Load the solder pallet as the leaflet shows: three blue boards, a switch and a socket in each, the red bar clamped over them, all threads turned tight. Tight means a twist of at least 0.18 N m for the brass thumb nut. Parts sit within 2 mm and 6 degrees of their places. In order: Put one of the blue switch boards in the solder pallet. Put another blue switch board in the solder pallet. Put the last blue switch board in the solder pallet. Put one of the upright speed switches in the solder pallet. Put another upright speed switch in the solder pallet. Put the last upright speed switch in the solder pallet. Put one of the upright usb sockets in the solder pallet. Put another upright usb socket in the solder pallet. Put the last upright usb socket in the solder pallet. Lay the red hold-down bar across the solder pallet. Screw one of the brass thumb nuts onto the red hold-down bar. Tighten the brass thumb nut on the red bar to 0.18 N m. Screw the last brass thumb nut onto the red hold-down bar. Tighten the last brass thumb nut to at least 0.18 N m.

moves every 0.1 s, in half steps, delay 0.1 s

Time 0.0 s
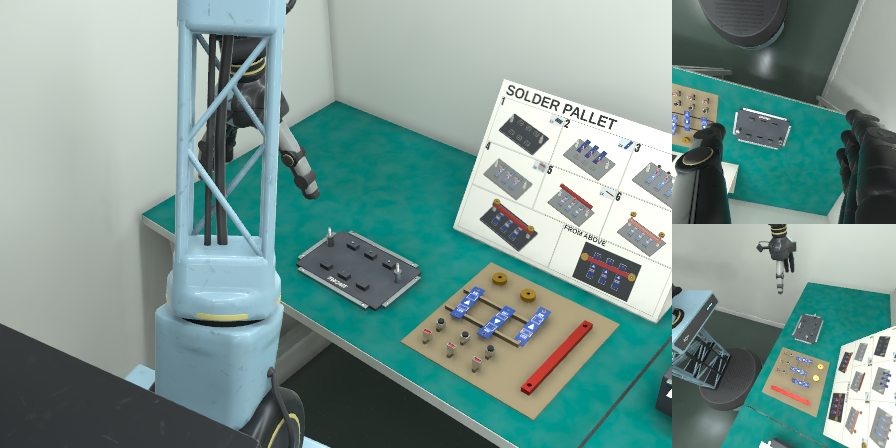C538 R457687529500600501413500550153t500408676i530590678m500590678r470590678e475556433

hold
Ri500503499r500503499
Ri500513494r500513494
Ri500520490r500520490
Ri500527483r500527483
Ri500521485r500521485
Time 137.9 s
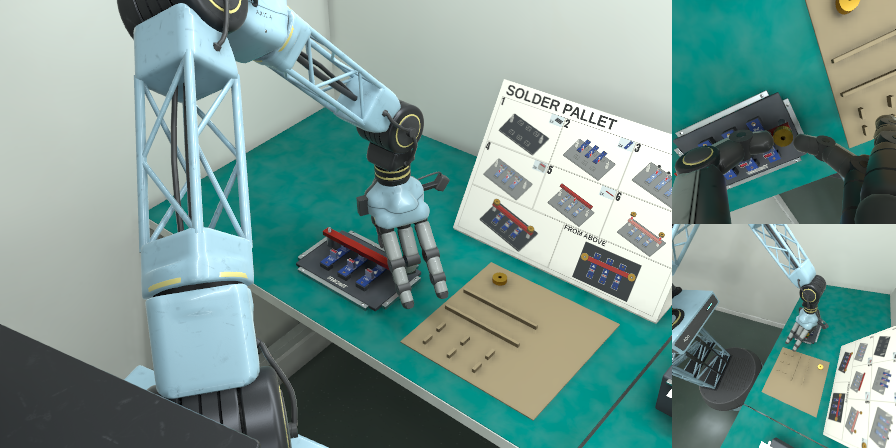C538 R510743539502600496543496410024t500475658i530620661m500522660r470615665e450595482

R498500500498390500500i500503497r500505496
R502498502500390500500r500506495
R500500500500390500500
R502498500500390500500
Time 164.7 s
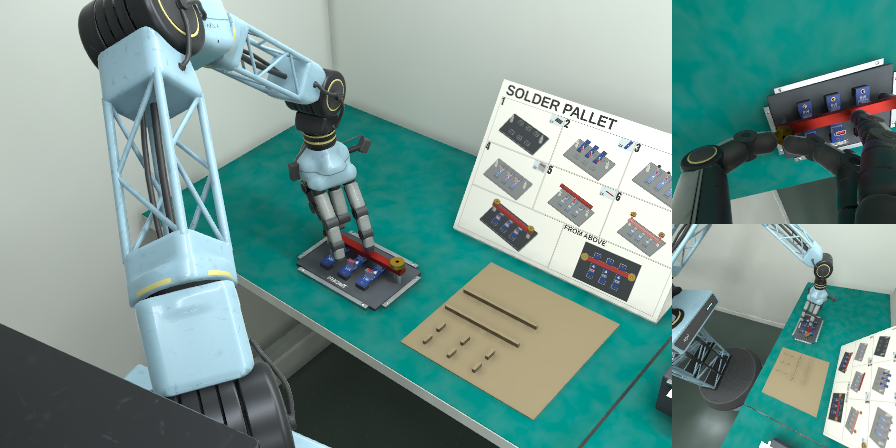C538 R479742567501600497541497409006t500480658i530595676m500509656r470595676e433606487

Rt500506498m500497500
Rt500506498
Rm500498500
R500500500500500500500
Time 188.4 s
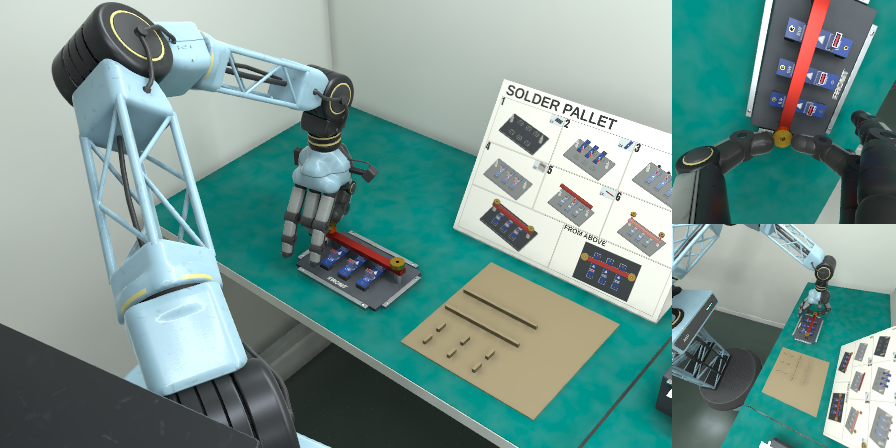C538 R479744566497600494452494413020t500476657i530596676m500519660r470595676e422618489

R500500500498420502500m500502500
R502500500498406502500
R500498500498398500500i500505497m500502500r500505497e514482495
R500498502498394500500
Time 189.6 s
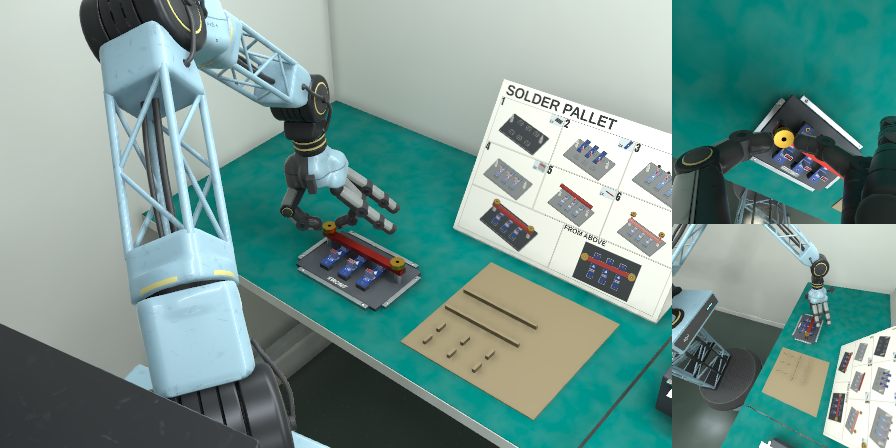C538 R479744567512599500599488499023t500475657i530622659m500522660r470619662e436603485

R502500498500398500500r500503497
R500498500500398502500r500503497
R500500498500398502500r500503497
R502498500500398502500
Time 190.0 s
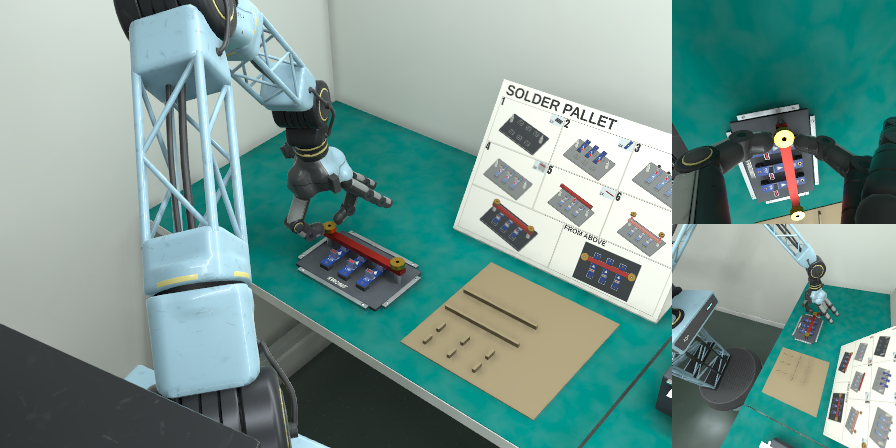C538 R480744567509599507575488565023t500475657i530624657m500522660r470617664e447596482

R502500498500398502500r500505496
R500500500500398502500r500506495
R500500500500398502500r500505496
R502500500500398502500r500505496
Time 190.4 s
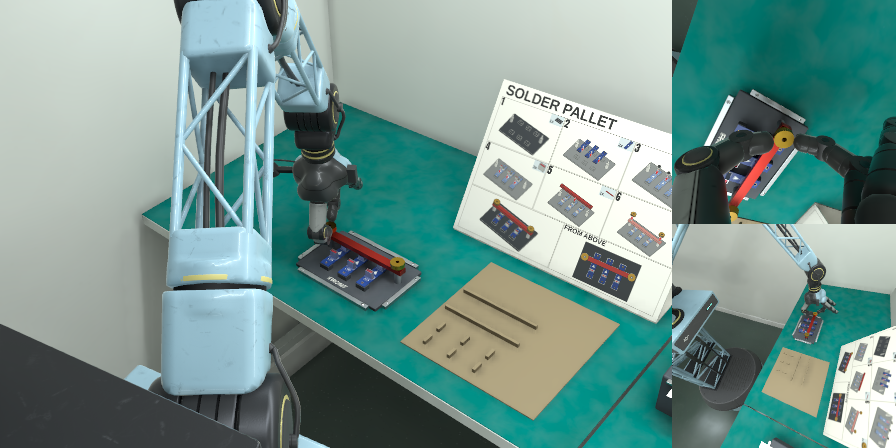C538 R479744567501599512505488599023t500475657i530624657m500522660r470619662e469592480

R502498500500400502500r500505496
R502500498500400502500r500505496
R500500500500398504500e583518496
R502500500500396504500
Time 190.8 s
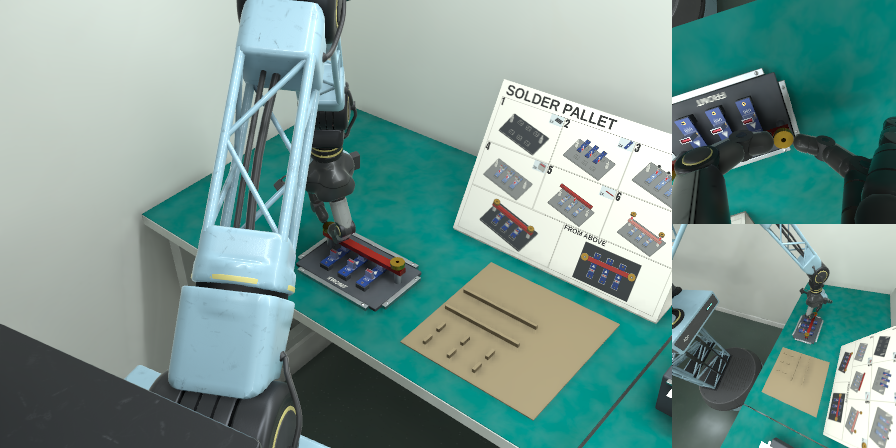C538 R479743567495599510446488584023t500475657i530624657m500522660r470624658e482592479

R502502500498396502500r500502498
R500502500500396502500
R498502500500394502500
R502500500500394502500
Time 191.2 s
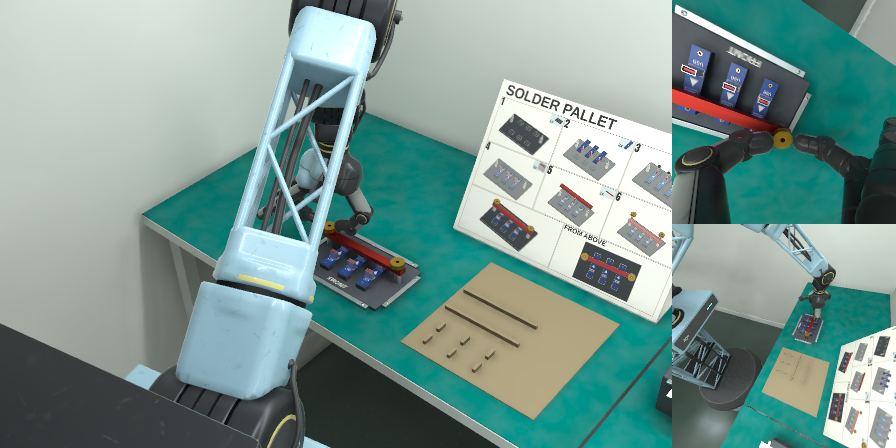C538 R479744567489599503404488526023t500475657i530624657m500522660r470623659e496598479

R500500500500394502500
R500500502500394502500
R500502500500394500500
R500502500500394500500
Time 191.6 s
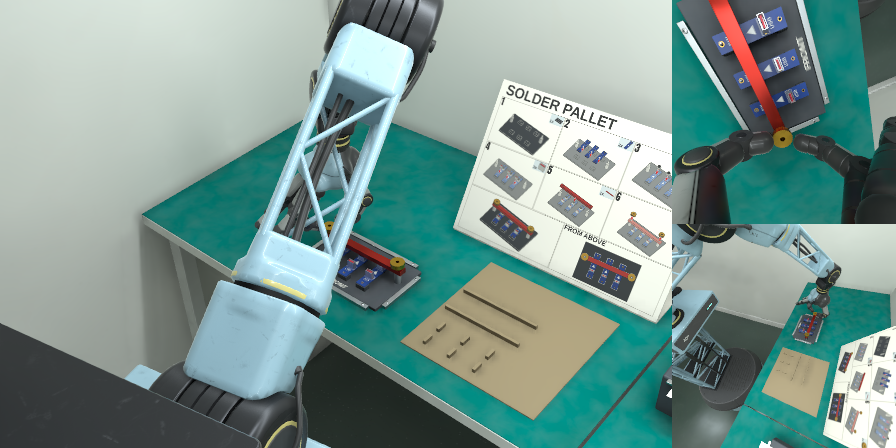C538 R480743567489599495412488454023t500475657i530624657m500522660r470623659e507605479

R498500500500394500500
R500500500500394500500
R498500500500394500500
R498500500500394500500
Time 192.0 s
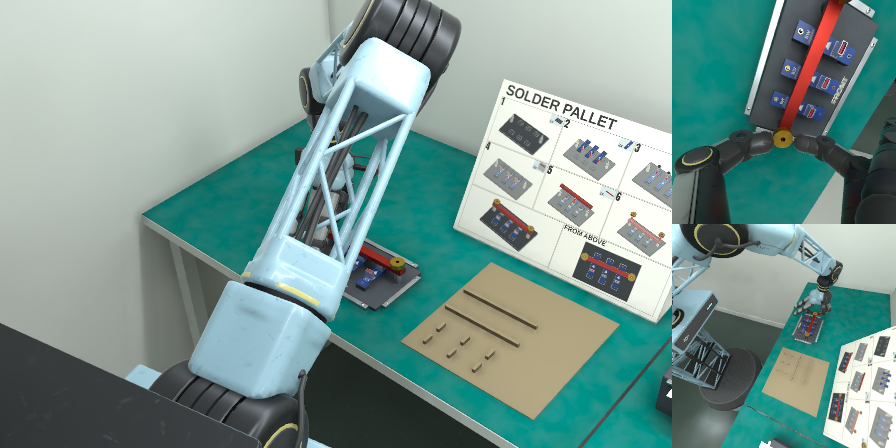C538 R480744567496599489467488406023t500475657i530624657m500522660r470623659e511612481

R500500500500394500500
R500500500500416500500
R500500500500456500500e512512501
R498500500500488500500
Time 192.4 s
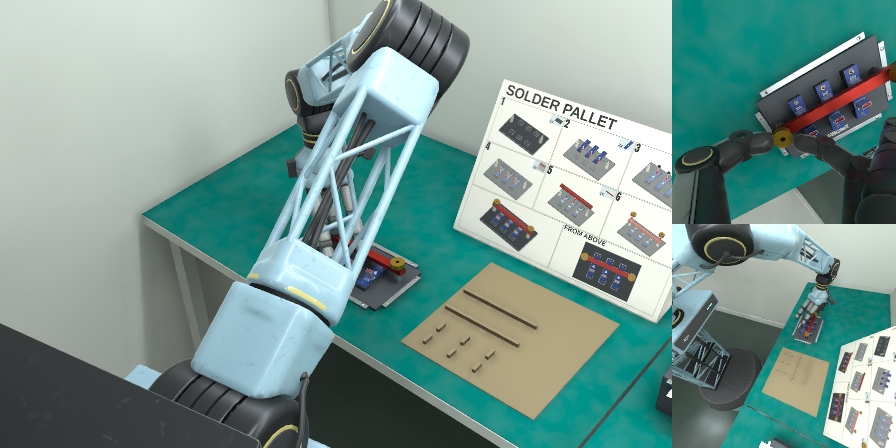C538 R480744567504599489530488405023t500475657i530624657m500522660r470623659e514616482

hold
hold
Rt500502501m500498500r500502498
Rt500505501m500495500
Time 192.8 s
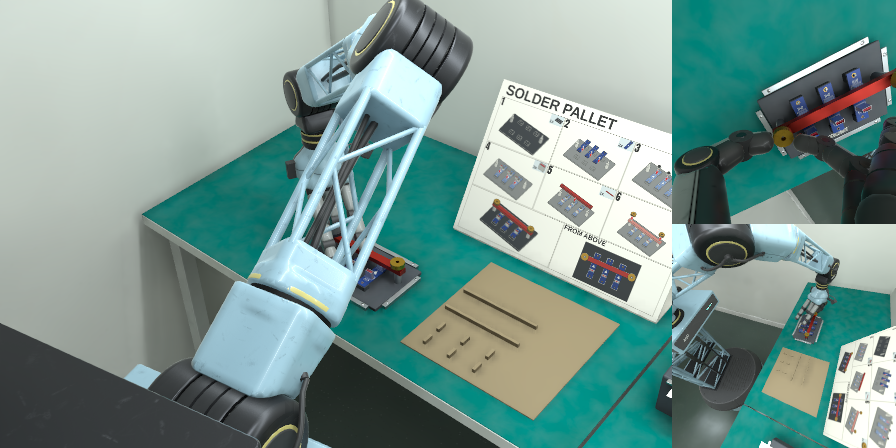C538 R480744567504599489531488406023t500475657i530624657m500522660r470623659e515617482

R500500500500502500500m500495500
R500500500500506500500t500499500m500495500
R502500498500512500500t500501498m500496497r500502498
R500500498500520500500t500503498i500498502m500495497r500500499
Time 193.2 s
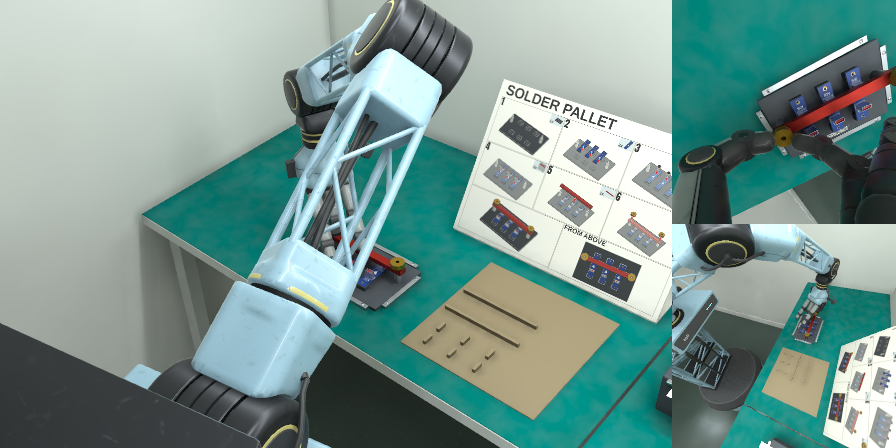C538 R480743567503599488529488405019t500477659i530624657m500519661r470622659e515617482

R500500500502538500500t500504498i500497503m500495497r500499501
R500500500504560500500i500496503r500499501
R500500498506580498500t500505498i500496503m500494497
R500500498508590499500i500496503m500493497r500499501
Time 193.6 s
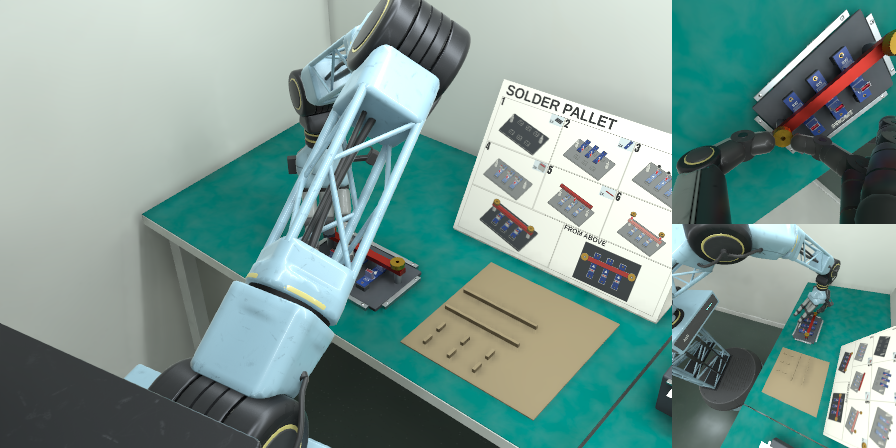C538 R480744567500599490498490401018t500477658i530620661m500518660r470620662e514615481

R500500498506596498500t500506498i500493505r500498502
R500500498504600498500t500506497i500492506m500492497r500497502
R500500498502602496500
R500500498500604496500t500507496i500495504m500491496r500497502
